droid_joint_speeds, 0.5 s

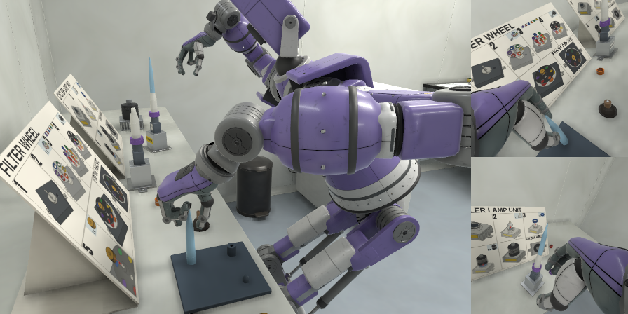R joints 152 88 -68 135 -90 102 -95, 389 -314 287, 20 26 -94, 81 -59 1, 44, tips 15 17 125, 24 76 125, 6 76 125, -10 40 66. L joints 105 112 -72 132 103 -47 6, 372 340 100, -5 -19 -98, -97 26 0, 14, tips 15 -26 124, 15 -67 125, 6 -43 75, -10 -40 66. Torso joints 295. Base. Camera 335 872 423, -8 -93 -36, -100 9 0

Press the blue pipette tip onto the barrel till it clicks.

[0.00, 0.01, 0.00, -0.01, 0.02, 0.00, -0.02, 0.54, 0.000, 0.000, 0.000, 0.000, 0.000, 0.000, 0.000, 0.000, 0.000, 0.000, 0.000, 0.000, 0.00, 0.00, 0.00, 0.00, 0.00, 0.00, 0.00, 0.90, 0.000, -0.005, 0.000, 0.001, 0.009, 0.000, 0.000, 0.000, 0.000, 0.000, 0.000, 0.000, 0.000, 0.000, 0.000, 0.000]
